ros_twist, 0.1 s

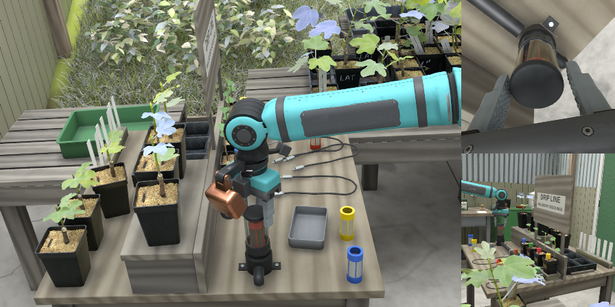R 733 7 151, 0 0 -100, -87 49 0, 59. Camera 513 933 893, 23 -82 -52, -97 -22 -9

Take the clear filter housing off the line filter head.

twist: {linear: {x: 0.000, y: 0.000, z: 0.000}, angular: {x: 0.01, y: 0.02, z: -2.00}}
gripper: {position: 0.059}
